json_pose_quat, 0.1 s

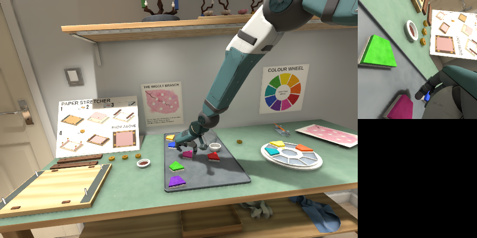R 747 34 37, 26 -37 -89, 82 57 1, 35, tips 15 13 124, 15 81 125, 6 43 74. Base. Camera 212 423 406, 79 -53 -31, -57 -82 -6
{"arm": {"position": [0.747, 0.034, 0.037], "rotation": [0.209, 0.454, 0.860, -0.104], "gripper": 0.035, "thumb": [0.015, 0.013, 0.124], "index": [0.015, 0.081, 0.125], "middle": [0.006, 0.043, 0.074]}, "base": [0.000, 0.000, 0.000]}

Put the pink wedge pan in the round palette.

{"arm": {"position": [0.746, 0.035, 0.026], "rotation": [0.279, 0.390, 0.869, -0.123], "gripper": 0.034, "thumb": [0.016, 0.012, 0.124], "middle": [0.006, 0.044, 0.073]}}
